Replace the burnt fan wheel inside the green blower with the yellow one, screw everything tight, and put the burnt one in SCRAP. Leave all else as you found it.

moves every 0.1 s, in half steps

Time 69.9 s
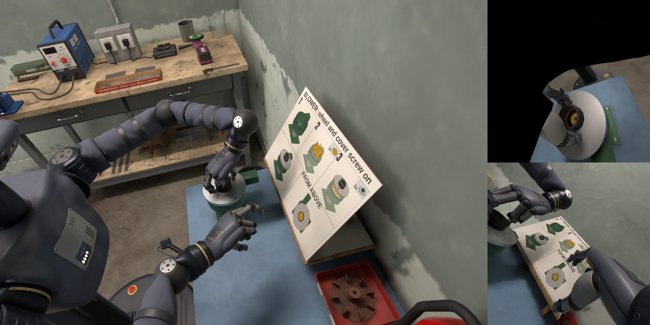C545 R484651341562571534542434562085t515497625i524597626m506597626r490540566l478540559e436617230 L461663391500600500584500555060t515491624i523416625m506416625r490458557l478458552e419625441

Lr500501504l501502506
L499498502500496500500r500501506
L499496502500490500500r500501505l500500502
L500494500500474500500t500499500r500501505l500500502
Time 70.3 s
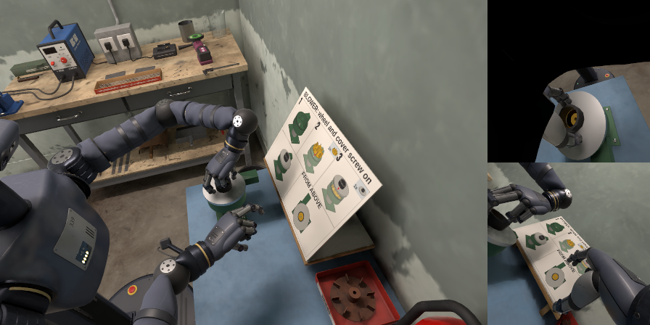C545 R484651341562571534542434562085t515497625i524597626m506597626r490540566l478540559e436617230 L461662392500600501582500557065t515493624i523414625m506414625r490459563l478460558e418625441

L501492498498444499500r500500502e470494535
L500494500498414499500r500500501l501501502e447496558
L498496503500394500500
L498496503500382500500
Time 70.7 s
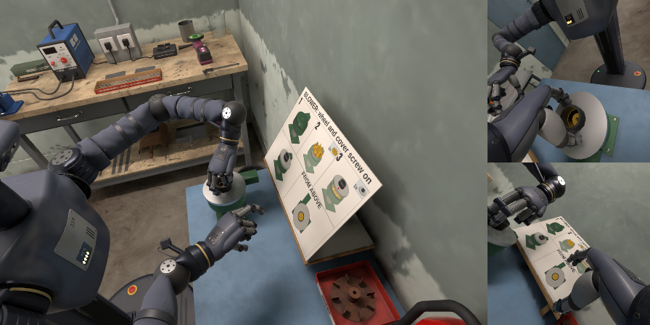C545 R484651341562571534542434562085t515497625i524597626m506597626r490540566l478540559e436617230 L462661391500600501539499592064t515493624i523414625m506414625r490460566l479461560e408625451

L500498500498378499500e412490568
L501498498498382499500
L498498499498392499500e429468539
L498498499498402499500
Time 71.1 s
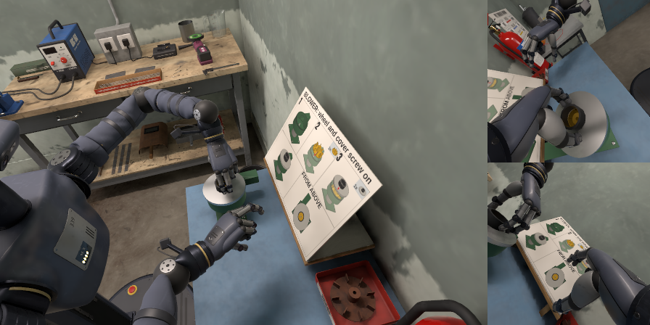C545 R484651341562571534542434562085t515497625i524597626m506597626r490540566l478540559e436617230 L462661391499600501456499590064t515493624i523414625m506414625r490460566l479461560e392621462

L500498500499408497500
L501498498499412497500
L499498497498412499500e496470495
L499500497500410500500e513460485
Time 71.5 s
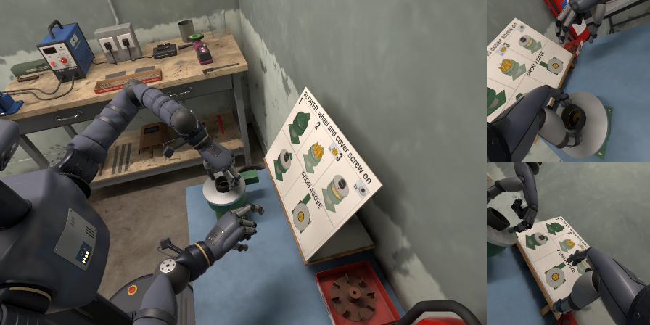C545 R484651341562571534542434562085t515497625i524597626m506597626r490540566l478540559e436617230 L462661391500600500414500551064t515493624i523414625m506414625r490460566l479461560e388615464

L501498498500408500500e529454472
L501498498500404500500
L500500500500394500500e563450441
L500500500500386500500
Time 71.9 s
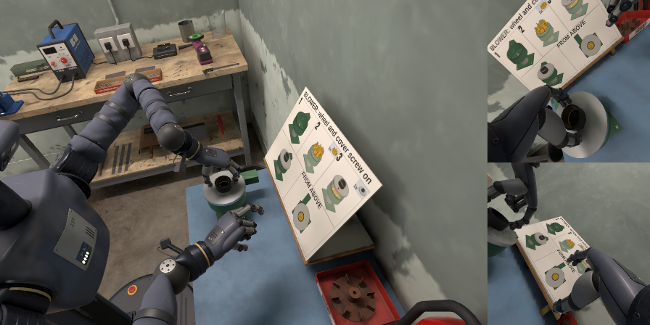C545 R484651341562571534542434562085t515497625i524597626m506597626r490540566l478540559e436617230 L461661391500600499403500475064t515493624i523414625m506414625r490460566l479461560e396606456

L503498499502380501500
L501500498501378503500e579466404
L499504497502378504500e560442393
L498504499503382502500e540430389
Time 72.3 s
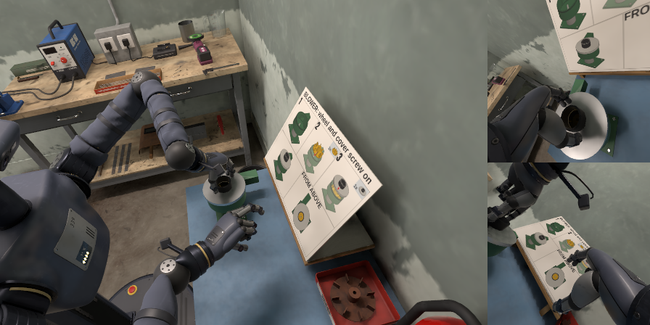C545 R484651341562571534542434562085t515497625i524597626m506597626r490540566l478540559e436617230 L462661391500600499457499410064t515493624i523414625m506414625r490460566l479461560e411596437

L498504499502392501500e531450407
L498504499502410501500t500495500i500506500m500506500e522470430
L500506500499440502500t500488500i500512500m500512500
L500504500500468500500i500512500m500512500
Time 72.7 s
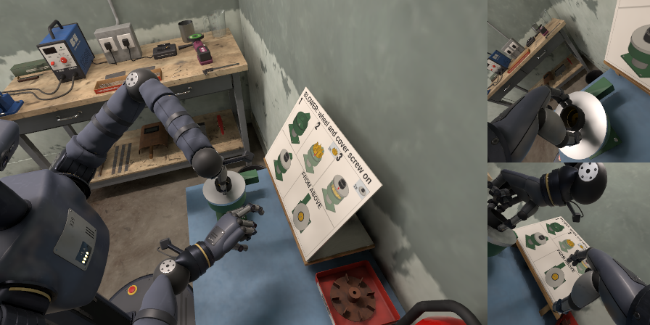C545 R484651341562571534542434562085t515497625i524597626m506597626r490540566l478540559e436617230 L462662391500600500521500402054t515488625i523420625m506419625r490460566l479461560e416589422

Lt500499500i500501500m500501500
Lt501494499i500501500m500501499r500500499l500500499
L498502499499500502500t502485497i499505499m500505498r500500497l500500497
L500500500t502480497i499509499m500509498l501500497
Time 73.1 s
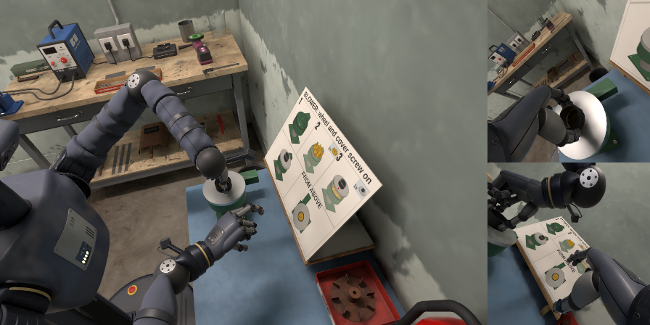C545 R484651341562571534542434562085t515497625i524597626m506597626r490540566l478540559e436617230 L462662391500600500526500403048t515484624i524422625m506421625r490460565l479461559e417589422

Lr500500497
L499500502500514500500t501479496i499513498m500512498r500500497l501499498e493492500
L500500500500552500500l500500498
L500500500500590500500r500500497l500500498
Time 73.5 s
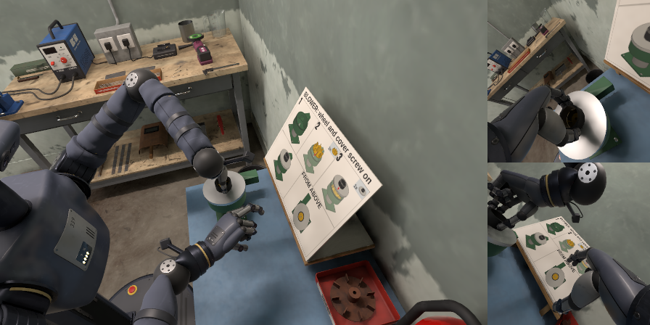C545 R484651341562571534542434562085t515497625i524597626m506597626r490540566l478540559e436617230 L462662391500600500510500401046t515484624i524423625m506422625r491460561l479460556e415588423

L500500500498612499500r500500497l500500498e457490562
L500502500498620499500
L500502500500622500500t501478496r499499498l500499498e437512590
L500502500500620500500
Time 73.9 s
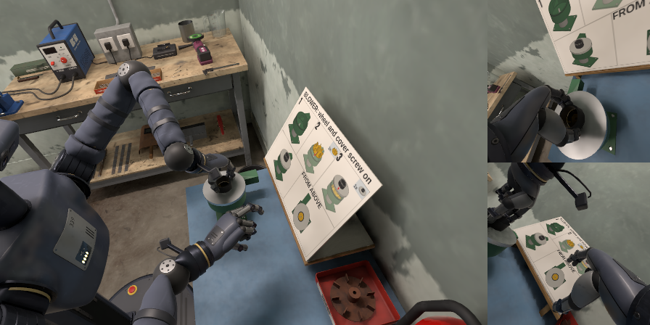C545 R484651341562571534542434562085t515497625i524597626m506597626r490540566l478540559e436617230 L462662391500600500431500427046t515484624i524423625m506423625r490460558l479460553e404588438

L500500500500618500500e427540595
L499502502498614499500i499511498r500499498l500499498
L499502502498602499500
L500502500500592500500e456544550
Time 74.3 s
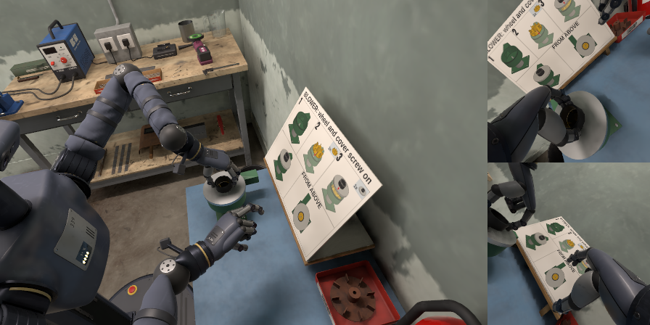C545 R484651341562571534542434562085t515497625i524597626m506597626r490540566l478540559e436617230 L462662391500600500400500501046t516484624i524423625m507423625r490459556l478459551e390598456

L500502500500586500500r500498499
L500502500500582500500
L500500500498580499500e497556522
L500502500500580500500e515576517
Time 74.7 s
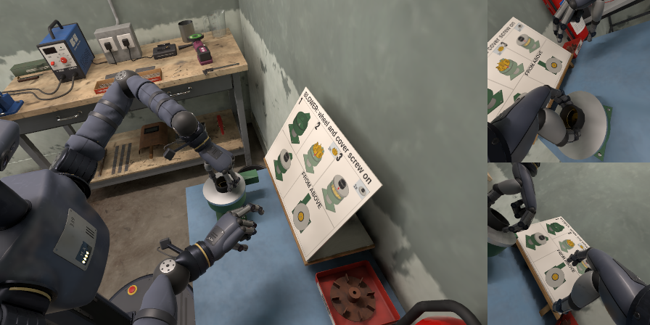C545 R484651341562571534542434562085t515497625i524597626m506597626r490540566l478540559e436617230 L462662391500600500419500558046t516484624i524423625m507423625r490457555l478458551e386607462

L500502500500586500500e531586507
L500502500500592500500e546586493
L502502501500602500500e559576478
L501502503500612500500
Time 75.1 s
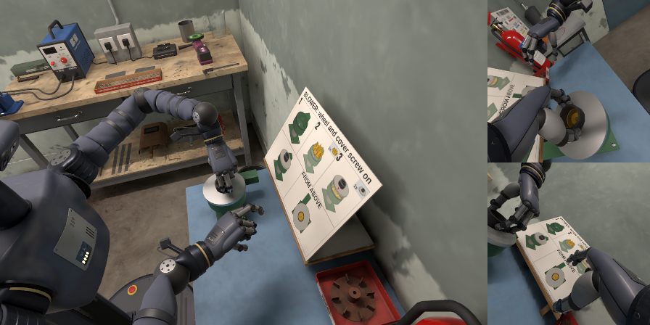C545 R484651341562571534542434562085t515497625i524597626m506597626r490540566l478540559e436617230 L462662391500600500472500596046t516484624i524423625m507423625r490457555l478458551e395625461

L500502500500620500500
L500502500502622501500t499480496e584500432
L500502500502620501500t500490499i499505500m500505499
L500502500502614501500t501500500i500499500m500499500e575486420
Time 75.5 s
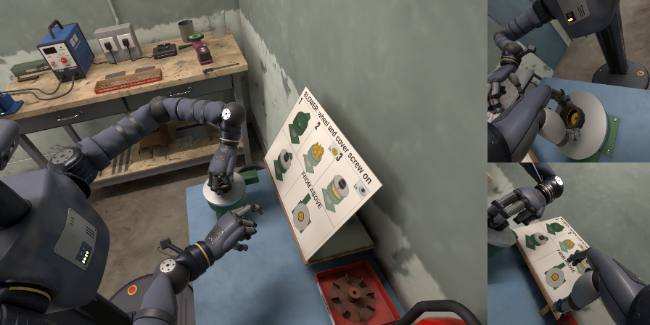C545 R484651341562571534542434562085t515497625i524597626m506597626r490540566l478540559e436617230 L462663391500600499555500583046t516484624i524423625m507422625r490457555l478458551e412627448

L500500500502584501500t500501500i500498500m500498500
L500500500503544499500t500502500i500497500m500497500
L500498500503516499500t499503500i500496500m500496500
Lt499508500i500493500m500493500r500502502l500501502
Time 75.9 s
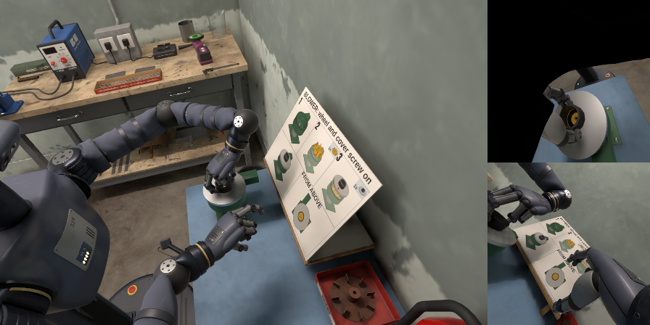C545 R484651341562571534542434562085t515497625i524597626m506597626r490540566l478540559e436617230 L462663391500600499584501555053t516487625i524420625m507419625r490457555l478458551e419626441

Lt499507500r500501503l500501503
Lt499504500r500502507l501502506
Ll500500504
L499498502500494500500r500501503l500500502
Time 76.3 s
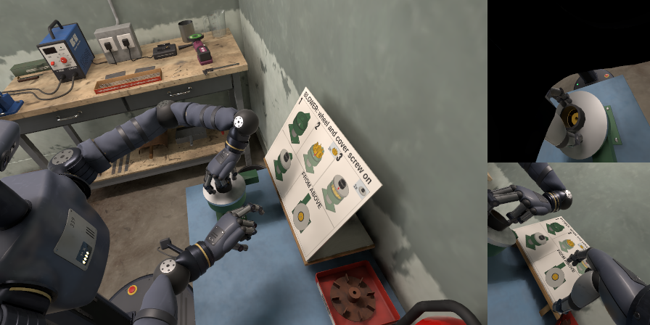C545 R484651341562571534542434562085t515497625i524597626m506597626r490540566l478540559e436617230 L462662391500600500584500555065t515493625i524414625m507414625r490459562l478460556e419626440

L499496502500486500500r500500502l500500502
L500494500500464500500r500500502
L500492500501436498500
L499494502501408498500r500500502l500500502e441496564
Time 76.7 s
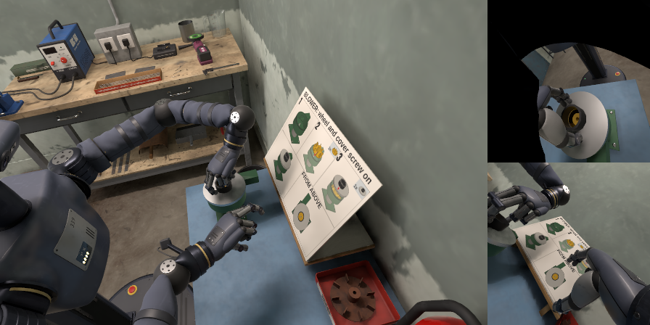C545 R484651341562571534542434562085t515497625i524597626m506597626r490540566l478540559e436617230 L462661391500600500566500575065t515493625i524414625m507414625r490459564l478460558e415626445

L499496502500390500500r500500502
L499498502498380499500l501500501e417490571
L500500500498378499500l501501501
L500498500498384499500e421478550
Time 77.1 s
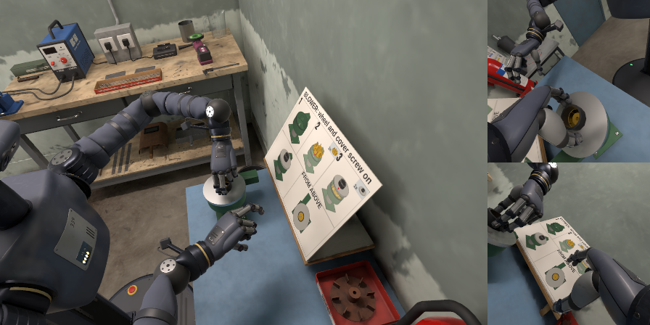C545 R484651341562571534542434562085t515497625i524597626m506597626r490540566l478540559e436617230 L462661391500600501488499599065t515493625i524414625m507414625r490459566l479461559e399624459

L498498499498396499500
L498498499498404499500e450470523
L498500499498408499500
L500498500498410499500
